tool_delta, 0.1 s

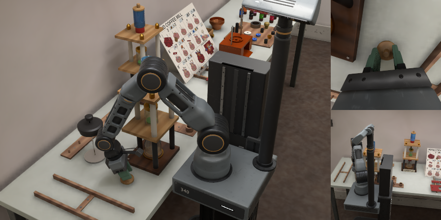R -184 1139 1214, 34 94 1, 1 0 -100, 32. Base. Camera 2006, -1 57 82, 100 3 0

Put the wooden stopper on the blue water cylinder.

R500500510 B500500500
